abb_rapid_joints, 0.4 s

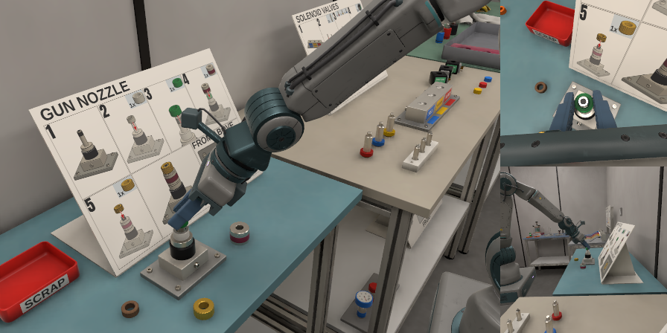R joints 44 16 58 125 -39 8 -155, 567 104 114, 60 24 -76, 36 -93 -1, 25. Torso joints 433. Camera 206 574 547, 39 -77 -51, -89 -45 0
MoveAbsJ [43.6,16.3,58.1,124.8,-39.4,8.4,-155.2], vmax, fine, tool0;
g_MoveTo 24.8;
Set_torso [432.6];

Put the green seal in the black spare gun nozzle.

MoveAbsJ [39.7,16.3,53.6,125.5,-41.1,6.4,-153.2], vmax, fine, tool0;
g_MoveTo 0.2;
